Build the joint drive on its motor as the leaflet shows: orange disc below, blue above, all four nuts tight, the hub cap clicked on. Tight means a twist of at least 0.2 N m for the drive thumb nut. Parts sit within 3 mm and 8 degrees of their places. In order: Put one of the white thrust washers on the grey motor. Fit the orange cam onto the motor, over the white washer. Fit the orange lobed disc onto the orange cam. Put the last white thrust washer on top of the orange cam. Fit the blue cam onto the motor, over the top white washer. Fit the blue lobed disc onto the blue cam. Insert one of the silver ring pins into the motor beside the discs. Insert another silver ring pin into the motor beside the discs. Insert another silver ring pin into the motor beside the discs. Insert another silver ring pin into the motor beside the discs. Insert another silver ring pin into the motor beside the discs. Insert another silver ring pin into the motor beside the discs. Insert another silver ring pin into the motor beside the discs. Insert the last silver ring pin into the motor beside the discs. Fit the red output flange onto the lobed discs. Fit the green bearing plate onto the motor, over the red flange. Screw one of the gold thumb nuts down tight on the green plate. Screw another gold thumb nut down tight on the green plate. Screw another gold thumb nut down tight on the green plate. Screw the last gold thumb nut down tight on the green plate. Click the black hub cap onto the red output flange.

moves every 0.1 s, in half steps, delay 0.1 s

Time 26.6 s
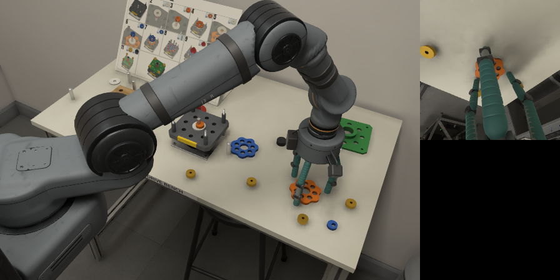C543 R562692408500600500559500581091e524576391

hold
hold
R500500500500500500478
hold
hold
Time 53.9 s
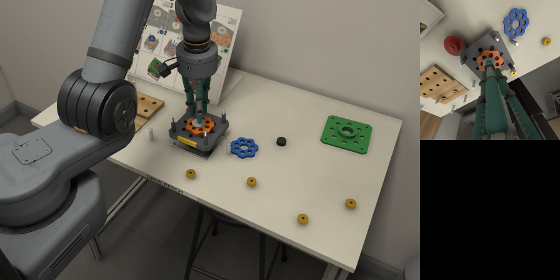C543 R493669456500600499594500465023e476548424

R500500500
hold
hold
R502504501
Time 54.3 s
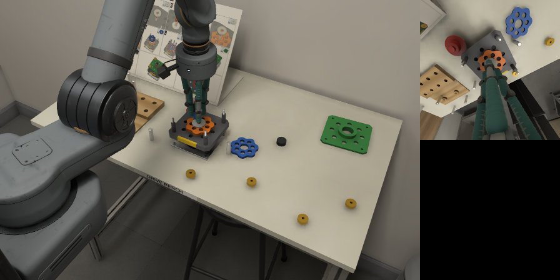C543 R493669456499600500594500465023e476548424

R502506501500498500500
R502508501
R500508500
R501510498
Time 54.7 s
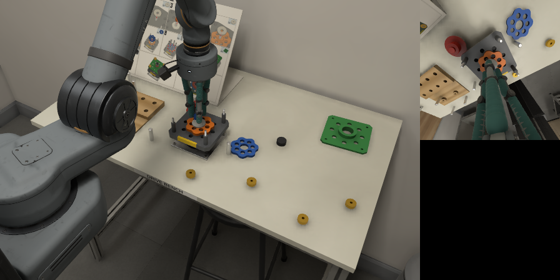C543 R493670457499600500594501465023e477549425

R500510500
hold
hold
hold
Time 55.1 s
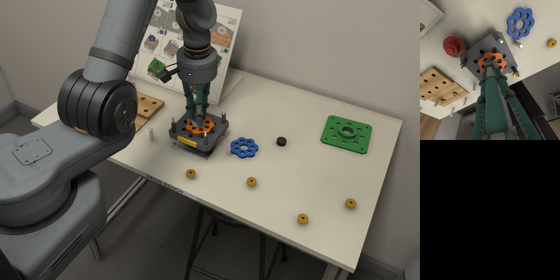C543 R493672457499600500594501465023e477550426

R500506500
R500510500
R500510500
R500506500
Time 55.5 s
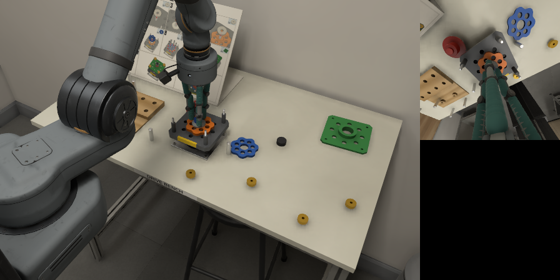C543 R493673457499600500594500465023e477551427

hold
hold
R500500500500500500510
hold
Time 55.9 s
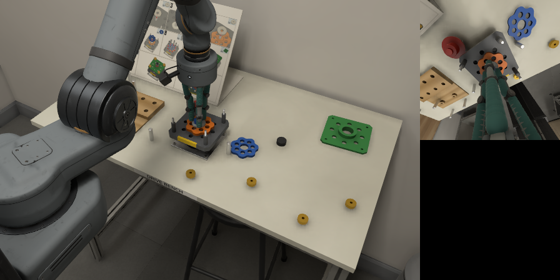C543 R493674457499600500594500465024e477551427

hold
hold
R500488500
R500468500
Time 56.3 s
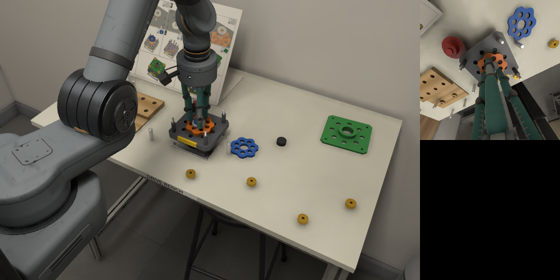C543 R493673456499600500594501465033e477551426

R511446497500508500540
R531428491500524500540
R562434484500546500540
R591458479500568500540
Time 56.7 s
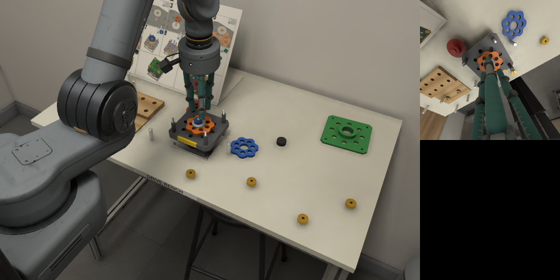C543 R497661455500600501589500454041e477544418

R609484476497582501540
R615504475497586501538
R595536479500572500500
R564576484501548498500
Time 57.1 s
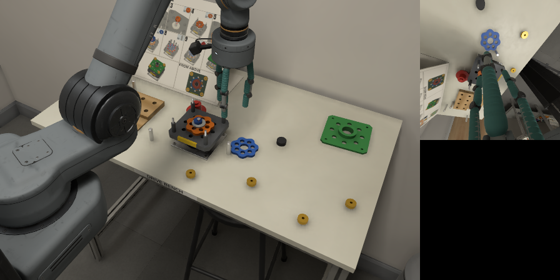C543 R522660450499600500543500410080e490550416

R534600491499524497500
R513602499499510497500
R502586501
R499560502
